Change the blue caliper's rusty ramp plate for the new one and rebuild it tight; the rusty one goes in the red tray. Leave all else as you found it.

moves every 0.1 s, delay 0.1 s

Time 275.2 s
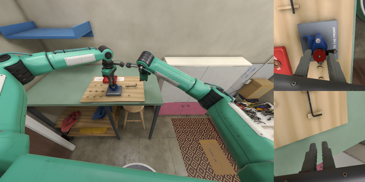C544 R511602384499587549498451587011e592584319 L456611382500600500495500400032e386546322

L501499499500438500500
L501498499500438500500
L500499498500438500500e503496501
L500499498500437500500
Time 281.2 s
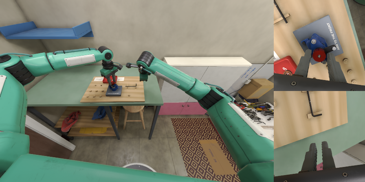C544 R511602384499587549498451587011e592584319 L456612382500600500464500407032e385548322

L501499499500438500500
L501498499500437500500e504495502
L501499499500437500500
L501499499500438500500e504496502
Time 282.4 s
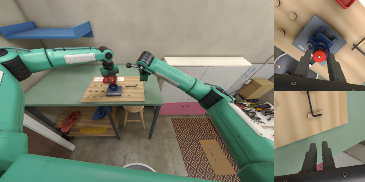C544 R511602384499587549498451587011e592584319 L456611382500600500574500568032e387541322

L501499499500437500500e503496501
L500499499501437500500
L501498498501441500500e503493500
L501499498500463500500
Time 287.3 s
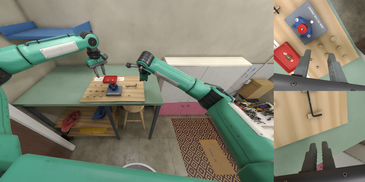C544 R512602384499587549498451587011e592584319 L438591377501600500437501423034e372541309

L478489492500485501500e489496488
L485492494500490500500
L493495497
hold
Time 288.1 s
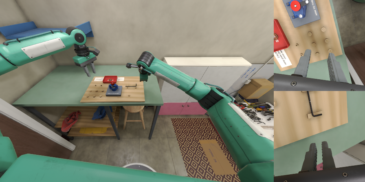C544 R512602384499587549499451587011e592584319 L429587374500600500453500412034e367541305

hold
hold
hold
hold
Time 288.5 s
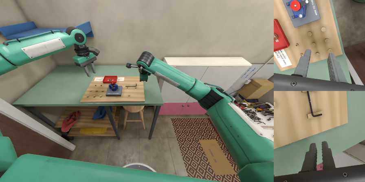C544 R512602384499587549498451587011e592584319 L429587375500600500453500412034e368541305

hold
hold
hold
hold
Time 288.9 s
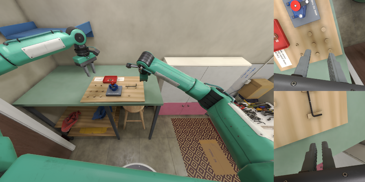C544 R512602384499587549498451587011e592584319 L429587375500600500453500412034e368541305

done
